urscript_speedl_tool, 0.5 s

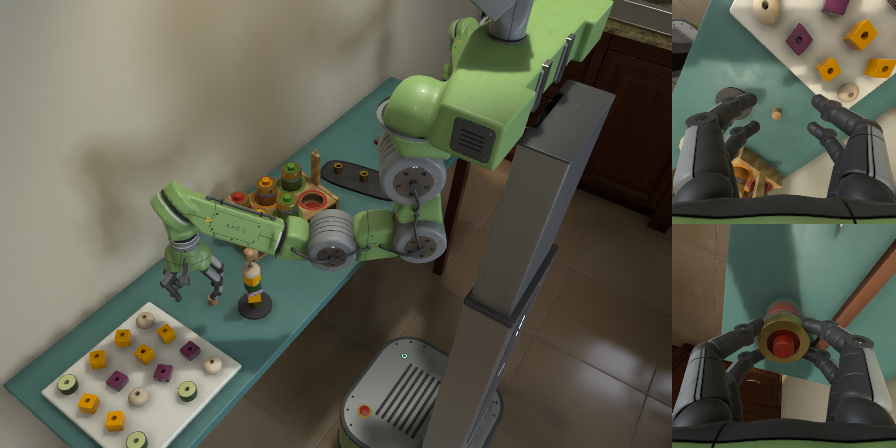R 416 1046 1652, 2 100 3, -97 1 25, 39, tips 19 -28 145, 18 27 144, -18 26 144, -18 -28 145. L -281 992 793, 0 100 1, -100 0 -8, 60, tips 19 38 147, 18 -38 147, -18 -38 146, -18 38 147. Base. Camera 1131, 2 70 71, 100 -3 0

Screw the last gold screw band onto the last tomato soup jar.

speedl(in_tool([-0.002, 0.000, 0.002, 0.00, -0.01, 2.17]), a=5) # right
rq_move(206) # right
set_thumb([0.000, 0.000, 0.000]) # right
set_index([0.000, 0.000, 0.000]) # right
set_middle([0.000, 0.000, 0.000]) # right
set_ring([0.000, 0.000, 0.000]) # right
speedl(in_tool([0.000, 0.000, 0.000, 0.00, 0.00, 0.00]), a=5) # left
rq_move(133) # left
set_thumb([0.000, 0.000, 0.000]) # left
set_index([0.000, 0.000, 0.000]) # left
set_middle([0.000, 0.000, 0.000]) # left
set_ring([0.000, 0.000, 0.000]) # left
set_base([0.000, 0.000, 0.000])
